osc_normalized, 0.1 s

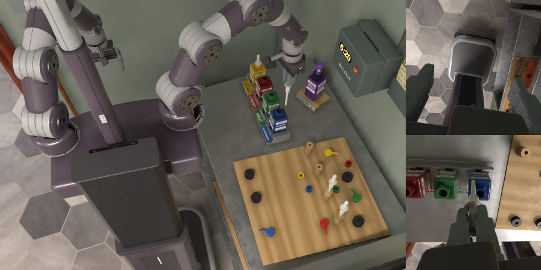R 224 -583 304, -1 0 -100, -96 -28 1, 11. L 411 47 335, 0 0 -100, 0 -100 0, 94. Base. Camera -714 -186 1511, 54 -4 -84, -19 -98 -8

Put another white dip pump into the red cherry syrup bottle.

[0.140, 0.037, 0.013, 0.000, 0.000, 0.000, 0.81, 0.000, 0.000, 0.000, 0.000, 0.000, 0.000, -1.00, 0.000, 0.000, 0.000]
